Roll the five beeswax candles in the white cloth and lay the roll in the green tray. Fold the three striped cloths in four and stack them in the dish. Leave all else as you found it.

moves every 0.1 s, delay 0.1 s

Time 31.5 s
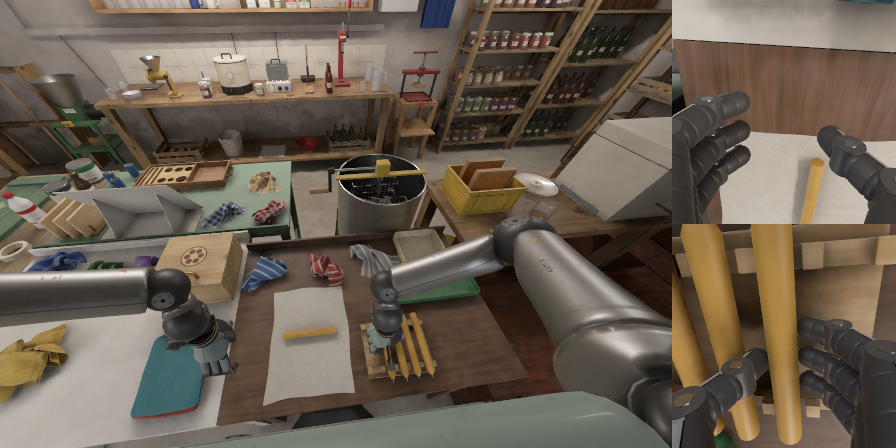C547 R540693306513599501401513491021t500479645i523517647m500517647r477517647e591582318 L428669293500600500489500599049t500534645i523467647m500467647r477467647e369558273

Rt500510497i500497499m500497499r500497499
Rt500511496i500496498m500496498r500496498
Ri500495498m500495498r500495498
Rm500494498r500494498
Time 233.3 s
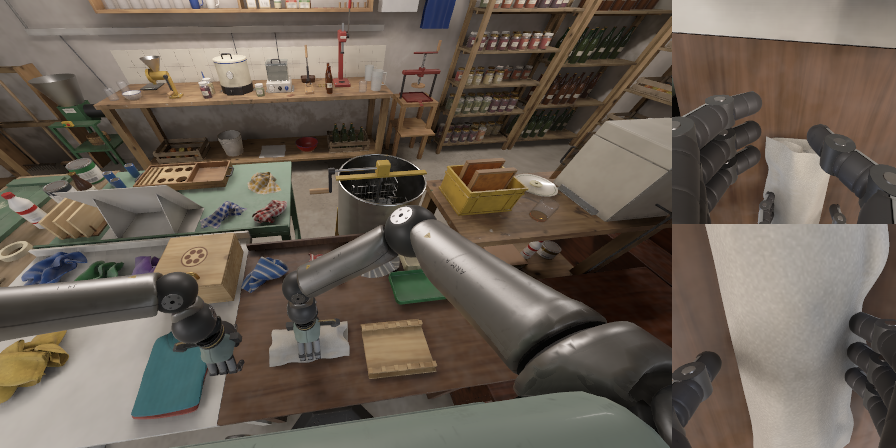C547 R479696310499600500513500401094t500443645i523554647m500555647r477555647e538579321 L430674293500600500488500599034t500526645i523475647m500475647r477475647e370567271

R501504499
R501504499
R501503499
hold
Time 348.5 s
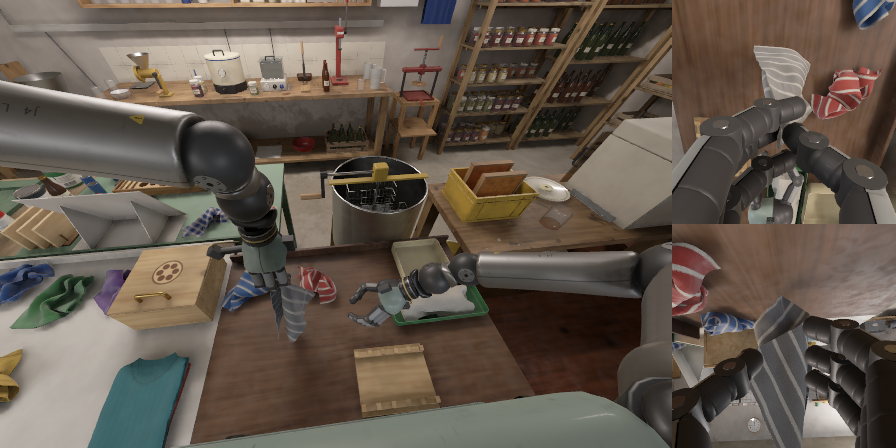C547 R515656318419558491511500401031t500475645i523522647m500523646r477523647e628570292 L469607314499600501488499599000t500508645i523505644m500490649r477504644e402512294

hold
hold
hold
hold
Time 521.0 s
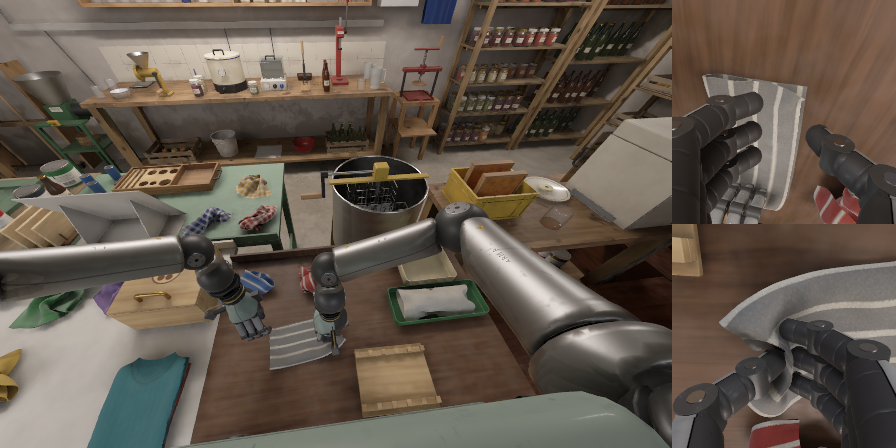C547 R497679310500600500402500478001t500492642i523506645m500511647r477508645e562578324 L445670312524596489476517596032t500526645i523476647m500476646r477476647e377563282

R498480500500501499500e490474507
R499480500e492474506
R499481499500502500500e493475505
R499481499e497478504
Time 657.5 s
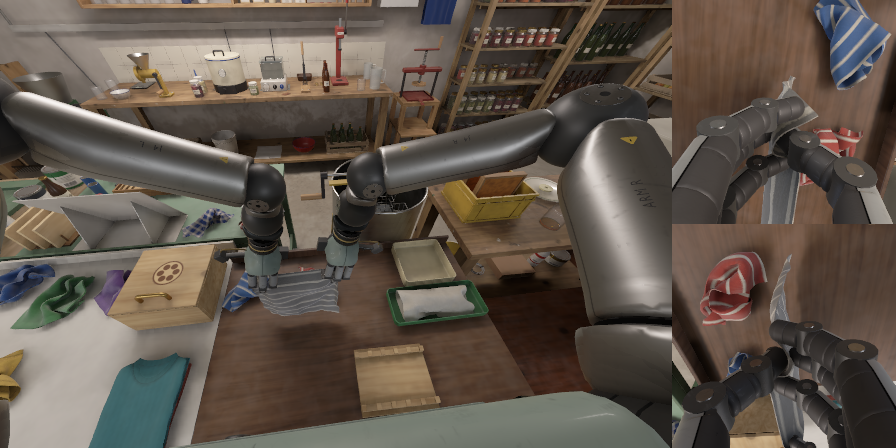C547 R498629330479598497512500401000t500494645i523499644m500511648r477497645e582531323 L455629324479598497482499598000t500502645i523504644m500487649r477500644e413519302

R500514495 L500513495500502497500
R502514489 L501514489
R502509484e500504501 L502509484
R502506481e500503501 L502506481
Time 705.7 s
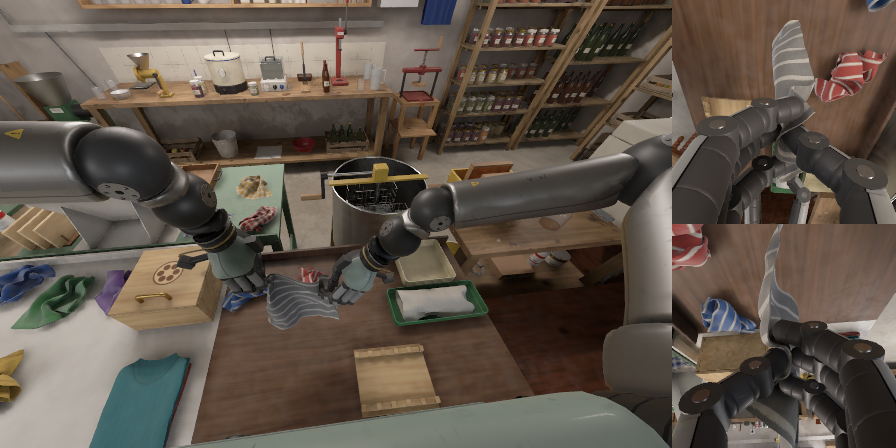C547 R498626315443582493512500401000t500494643i523502644m500512647r477502644e609540313 L461606312520598503488500599000t500508645i523504644m500491650r477504644e381518279

hold
hold
hold
hold
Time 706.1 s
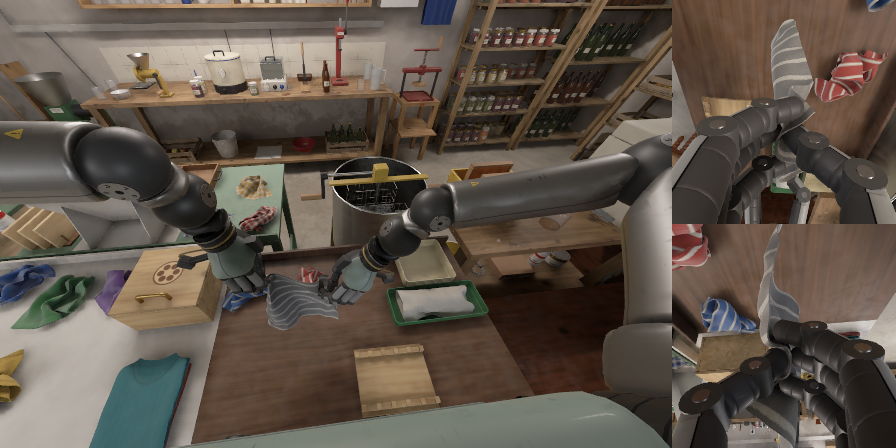C547 R498626315443582493512500401000t500494643i523502644m500512647r477502644e609540313 L461606312520598503488500599000t500508645i523504644m500491650r477504644e381518279

hold
hold
Rt500502499i500504501m500494498r500504501
Rt500491501i500513502m500503499r500513502
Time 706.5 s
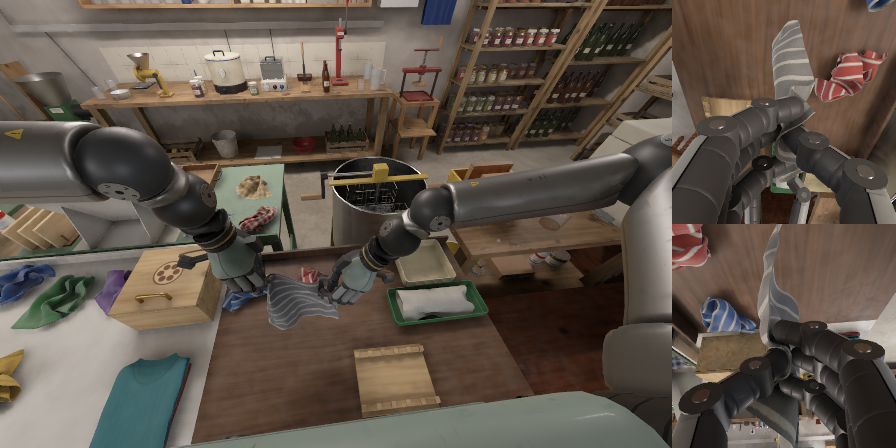C547 R498626315443582493512500401000t500494643i523502644m500512647r477503644e609540313 L461606312520598503488500599000t500508645i523504644m500491650r477504644e381518279

Rt500482502i500520502m500510499r500519502
Rt500481502i500517502m500512499r500518502
Ri500512501m500510500
Rt500493500m500505500
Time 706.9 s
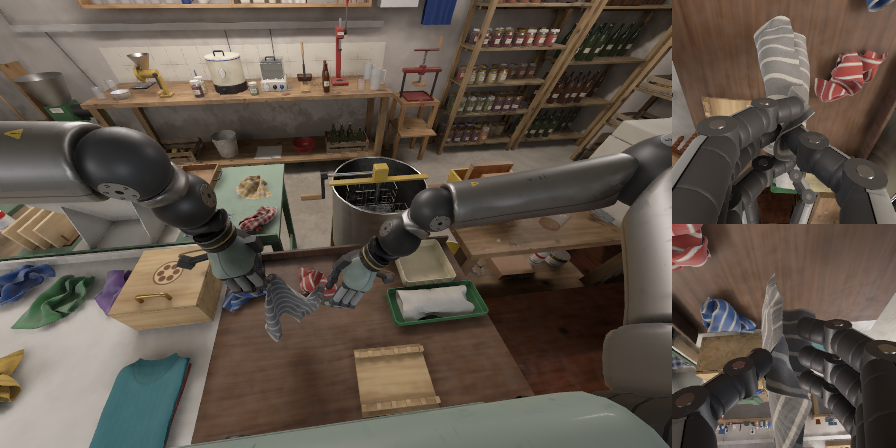C547 R498626315443582493512500401026t500478645i523521646m500522646r477521647e609540313 L461606312520598503488500599000t500508645i523504644m500491650r477504644e381518279

Rt500497500r500502500
Ri500501500
hold
hold
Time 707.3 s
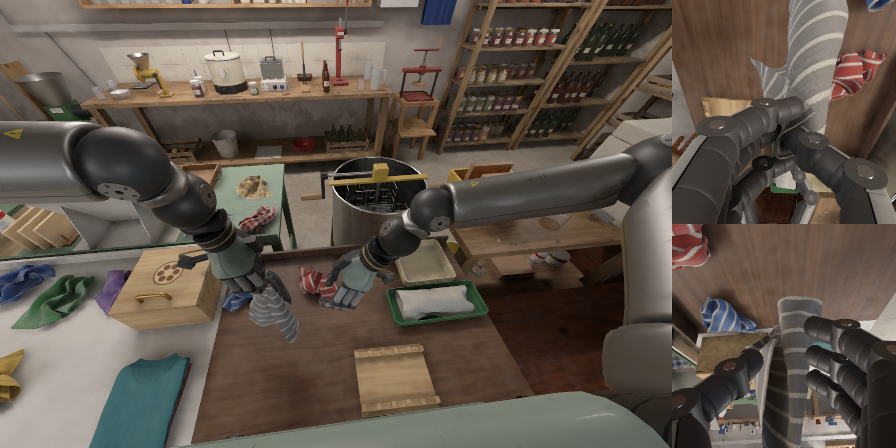C547 R498626315443582493512500401031t500475645i523523647m500523646r477523647e609540313 L461606312520598503488500599000t500508645i523504644m500491650r477504644e381518279

hold
hold
hold
hold
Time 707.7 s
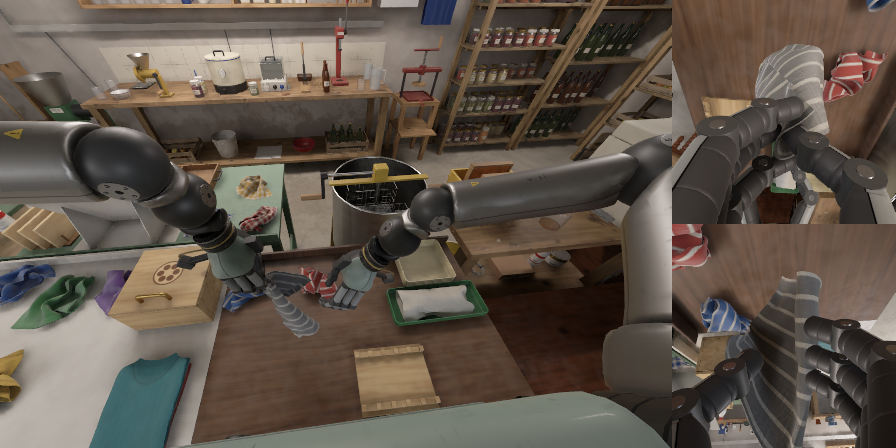C547 R498626315443582493512500401031t500475645i523523647m500523646r477523647e609540313 L461606312520598503488500599000t500508645i523504644m500491650r477504644e381518279

hold
R503500499500500501500t500498500i500502500m500502500r500502500
R506502499500500503500t500495500i500505500m500505500r500505500
R509503500500500504500
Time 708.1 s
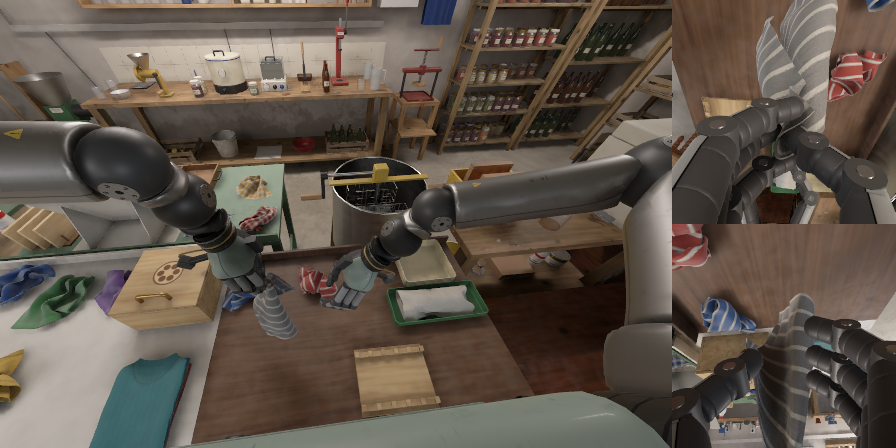C547 R499627316442581493512500401033t500474645i523525647m500525646r477524647e611541311 L461606312520598503488500599000t500508645i523504644m500491650r477504644e381518279

R512504500499500505500
R515505501499500506500
R516506501499500507500
R516507501500500507500
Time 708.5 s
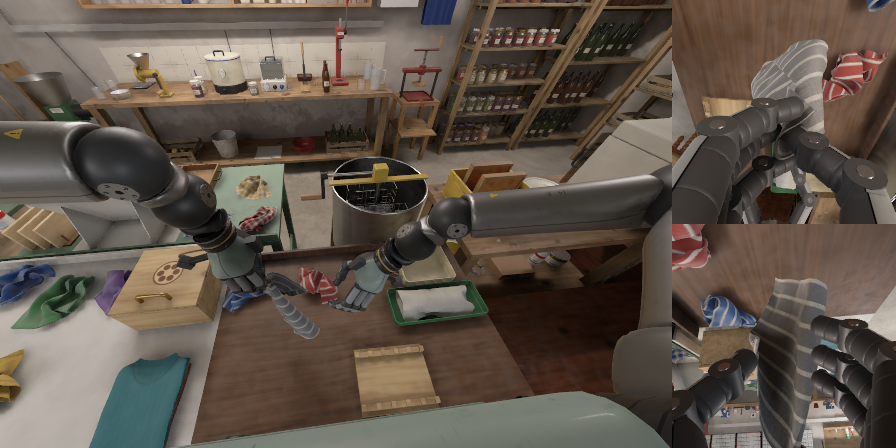C547 R505629316435575492512500401040t500471645i523528647m500528646r477528647e620547304 L461606312520598503488500599000t500508645i523504644m500491650r477504644e381518279

R516507502500500508500
R515508502499500509500
R514511501498500510500
R512513501499500511500
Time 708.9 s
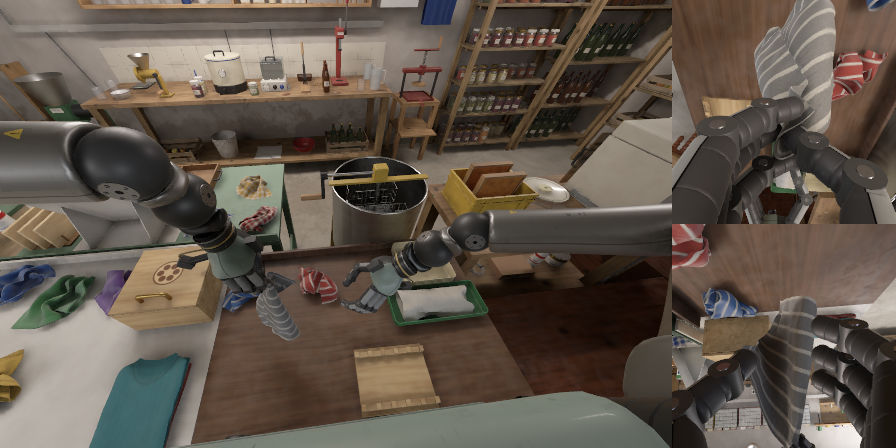C547 R511633318425566491512500401040t500470645i523528647m500528646r477528647e628553296 L461606312520598503488500599000t500508645i523504644m500491650r477504644e381518279

R510515500499500512500
R508516500499500513500
R506516500499500513500
R505516500499500513500
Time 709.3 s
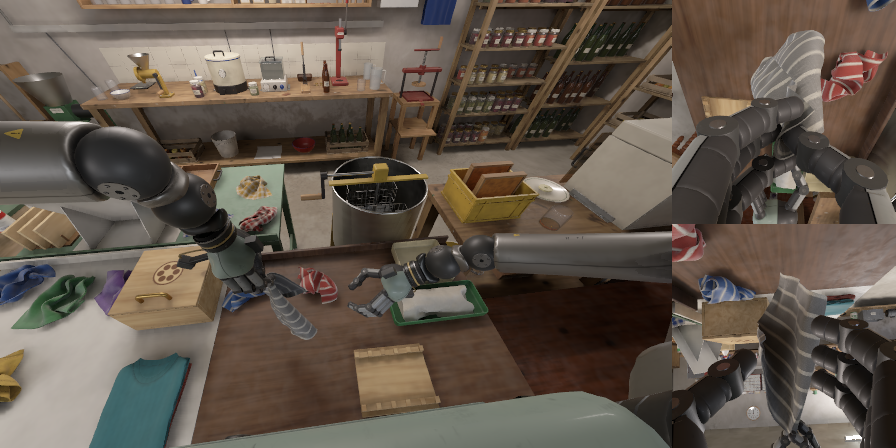C547 R515640319414550489512500401040t500470645i523528647m500528646r477528647e631560291 L461606312520598503488500599000t500508645i523504644m500491650r477504644e381518279

R504516500499501513500
R504515500499501512500
R503513499499500510500e494514505
R502509499499500507500
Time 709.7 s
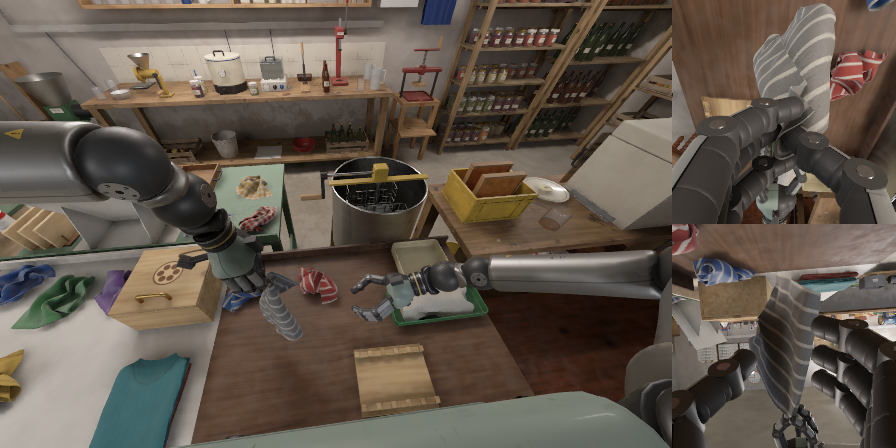C547 R516646319407534489512500401040t500470645i523528647m500528646r477528647e630567291 L461606312520598503488500599000t500508645i523504644m500491650r477504644e381518279

R501506499499500505500
R501503499500500503500
hold
R499499499
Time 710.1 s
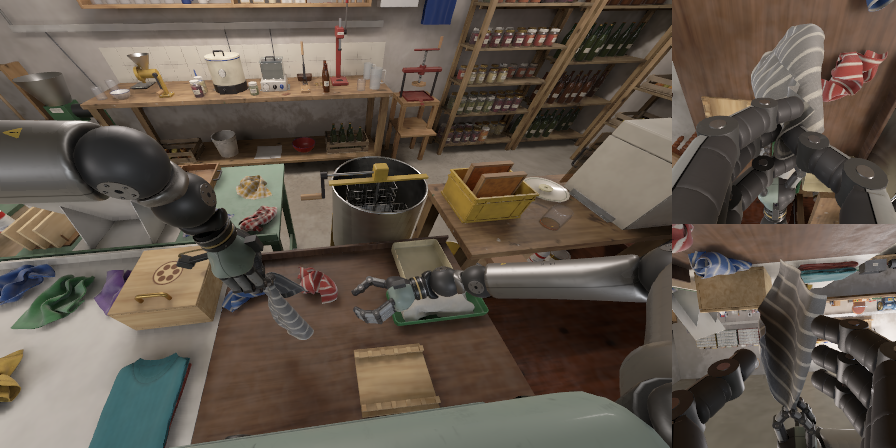C547 R517648319405529488512500401040t500470645i523528647m500528646r477528647e629569291 L461606312520598503488500599000t500508645i523504644m500491650r477504644e381518279

hold
hold
hold
hold
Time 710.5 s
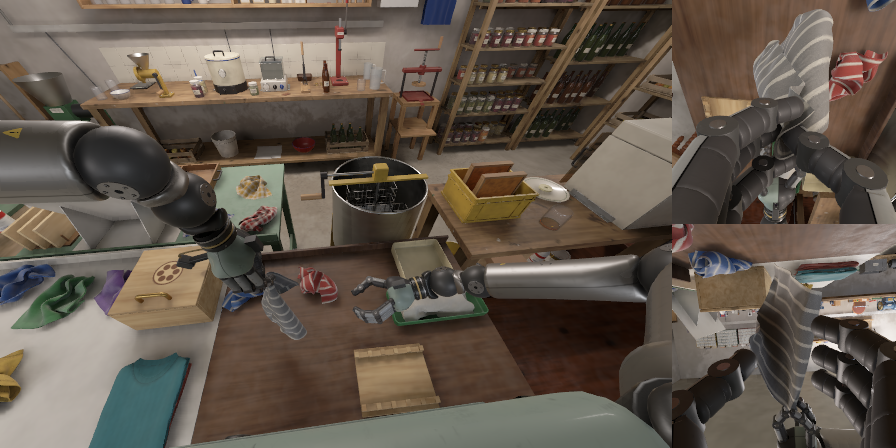C547 R517648319405529489512500401040t500470645i523528647m500528646r477528647e629569292 L461606312520598503488500599000t500508645i523504644m500491650r477504644e381518279

hold
hold
hold
hold
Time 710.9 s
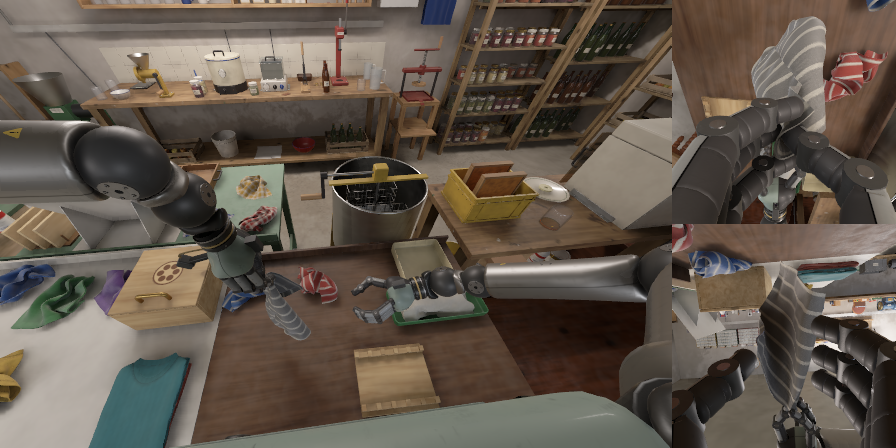C547 R517648319405529488512500401040t500470645i523528647m500528646r477528647e629569292 L461606312520598503488500599000t500508645i523504644m500491650r477504644e381518279

R499499499
hold
R499499499
hold
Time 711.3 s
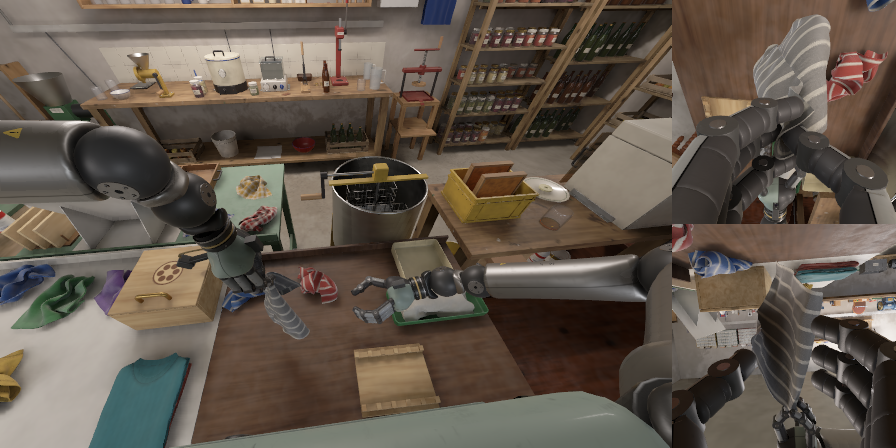C547 R517648319405529489512500401040t500470645i523528647m500528646r477528647e629569292 L461606312520598503488500599000t500508645i523504644m500491650r477504644e381518279

hold
hold
hold
hold
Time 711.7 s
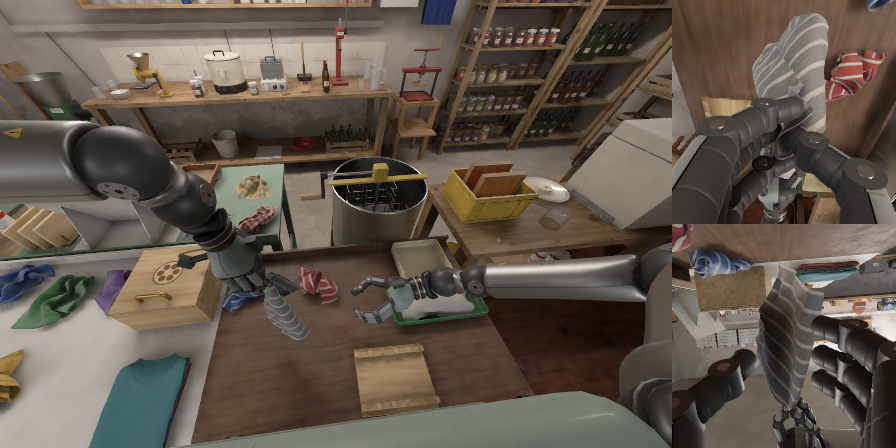C547 R517648319405529489512500401040t500470645i523528647m500528646r477528647e629569292 L461606312520598503488500599000t500508645i523504644m500491650r477504644e381518279

hold
hold
hold
hold
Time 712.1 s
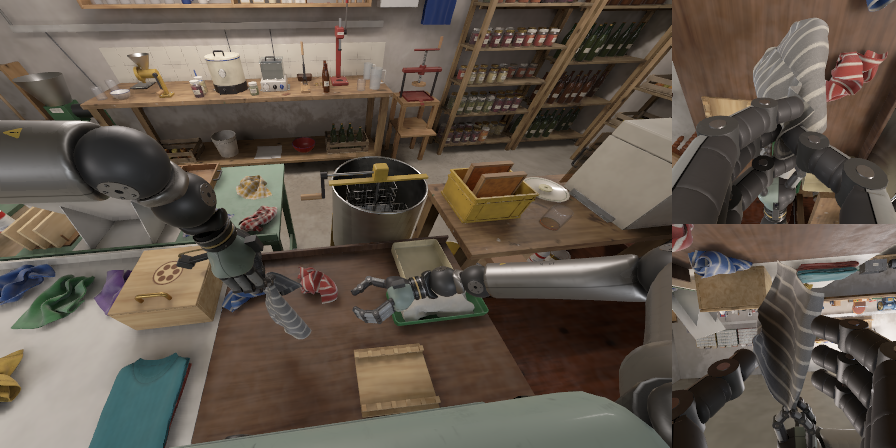C547 R517648319405529489512500401040t500470645i523528647m500528646r477528647e629569292 L461606312520598503488500599000t500508645i523504644m500491650r477504644e381518279

hold
hold
hold
hold
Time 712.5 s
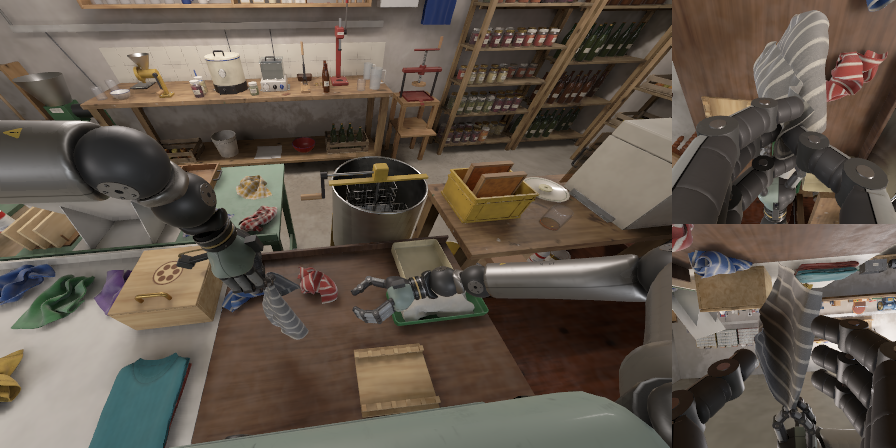C547 R517648319405529489512500401040t500470645i523528647m500528646r477528647e629569292 L461606312520598503488500599000t500508645i523504644m500491650r477504644e381518279

hold
hold
hold
hold
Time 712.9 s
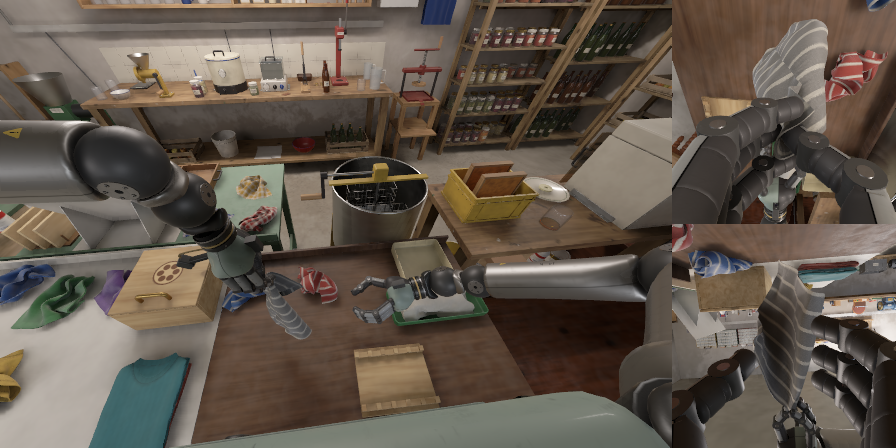C547 R517648319405529489512500401040t500470645i523528647m500528646r477528647e629569292 L461606312520598503488500599000t500508645i523504644m500491650r477504644e381518279

hold
hold
hold
hold
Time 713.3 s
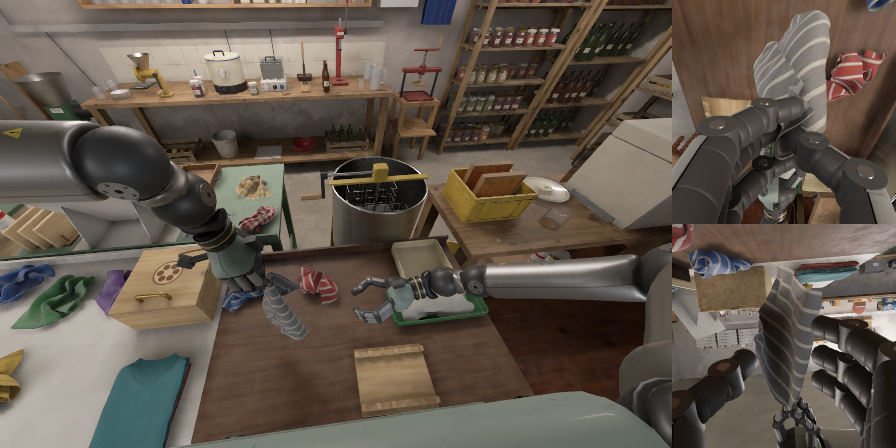C547 R517648319405529489512500401040t500470645i523528647m500528646r477528647e629569292 L461606312520598503488500599000t500508645i523504644m500491650r477504644e381518279

hold
hold
hold
hold
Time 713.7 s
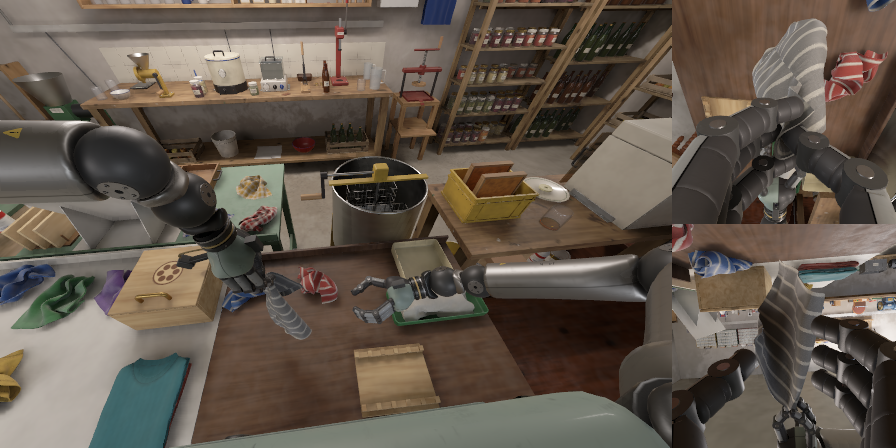C547 R517648319405529489512500401040t500470645i523528647m500528646r477528647e629569292 L461606312520598503488500599000t500508645i523504644m500491650r477504644e381518279

hold
hold
hold
hold
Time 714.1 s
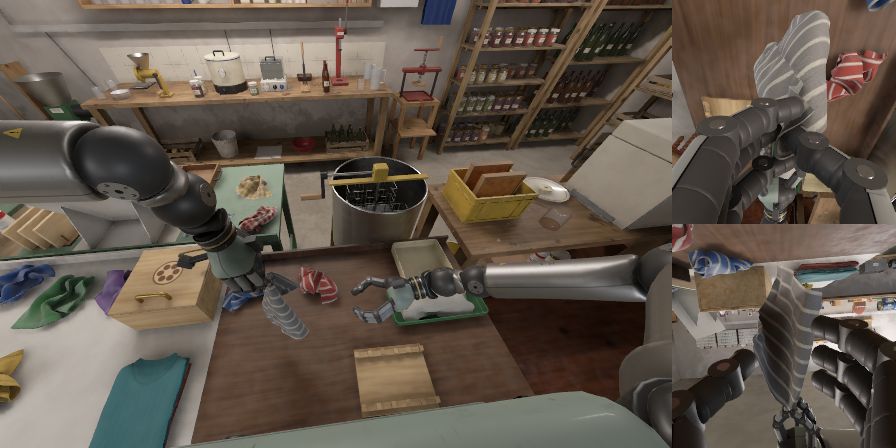C547 R517648319405529489512500401040t500470645i523528647m500528646r477528647e629569292 L461606312520598503488500599000t500508645i523504644m500491650r477504644e381518279

hold
hold
hold
hold
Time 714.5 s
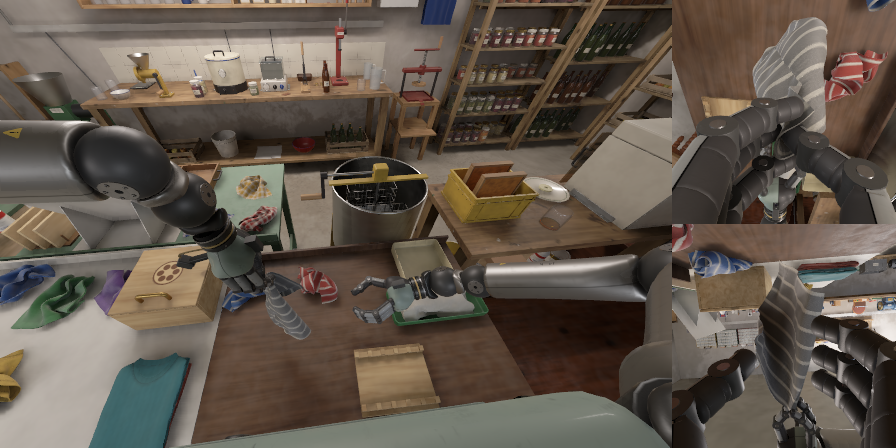C547 R517648319405529489512500401040t500470645i523528647m500528646r477528647e629569292 L461606312520598503488500599000t500508645i523504644m500491650r477504644e381518279

hold
hold
hold
hold
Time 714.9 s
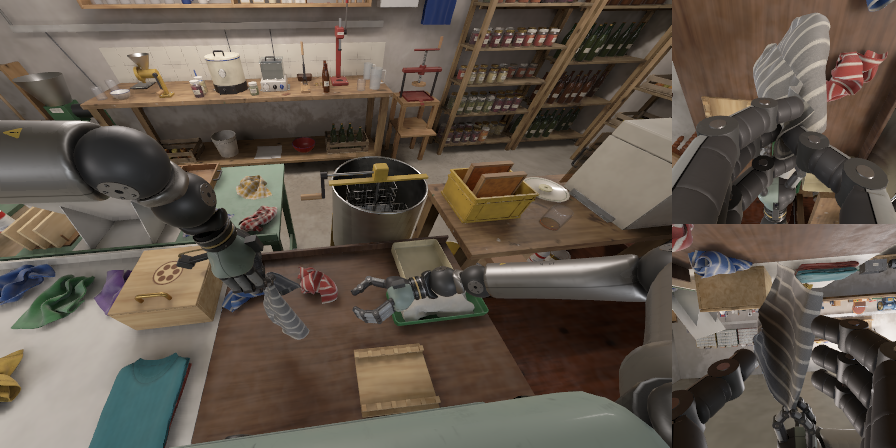C547 R517648319405529489512500401040t500470645i523528647m500528646r477528647e629569292 L461606312520598503488500599000t500508645i523504644m500491650r477504644e381518279

hold
hold
hold
hold
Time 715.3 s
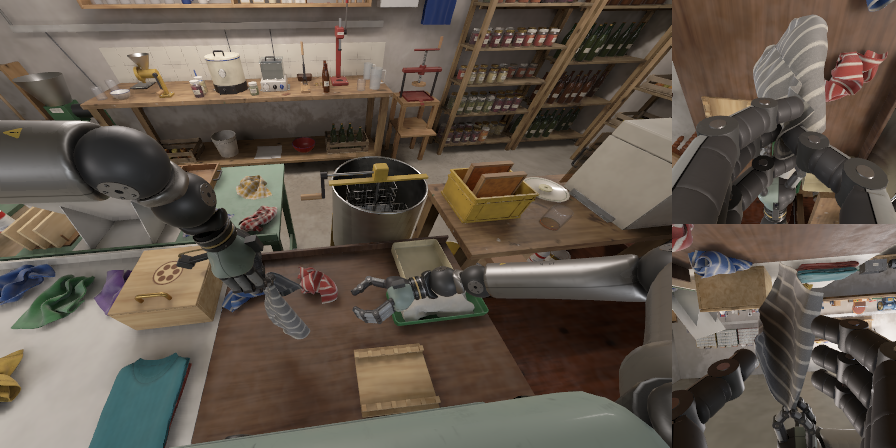C547 R517648319405529489512500401040t500470645i523528647m500528646r477528647e629569292 L461606312520598503488500599000t500508645i523504644m500491650r477504644e381518279

hold
hold
hold
hold
